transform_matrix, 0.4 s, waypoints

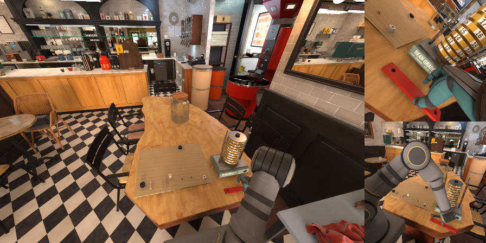R 355 -291 42, 0 0 -100, 100 -5 0, 25, tips 13 14 105, 13 65 105, 6 37 62. Base. Camera 26 140 788, 81 -17 -56, -20 -98 0
matrix: 0.049 0.999 0.000 0.355 0.999 -0.049 0.003 -0.291 0.003 0.000 -1.000 0.042; gripper: 0.025; thumb: 0.013 0.014 0.105; index: 0.013 0.065 0.105; middle: 0.006 0.037 0.062
base: 0.000 0.000 0.000

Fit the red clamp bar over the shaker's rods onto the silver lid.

matrix: 0.058 0.998 0.001 0.355 0.998 -0.058 0.003 -0.293 0.003 0.001 -1.000 0.020; gripper: 0.024
